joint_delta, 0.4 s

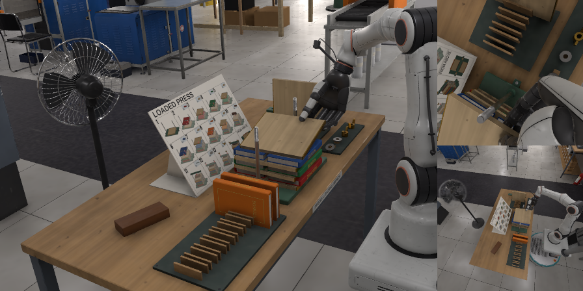R joints 50 9 103 3 91 10, 486 -222 168, 27 85 -45, 15 -50 -85, 5, tips 22 55 176, 28 83 179, 6 79 178, -18 76 172, -39 81 154. Torso joints 425. Base. Camera -136 1120 762, 53 -74 -41, -83 -56 -8

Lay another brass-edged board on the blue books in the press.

R492497543522400518495t501534485i500470487m501491496r501496499l500501500 B500500500
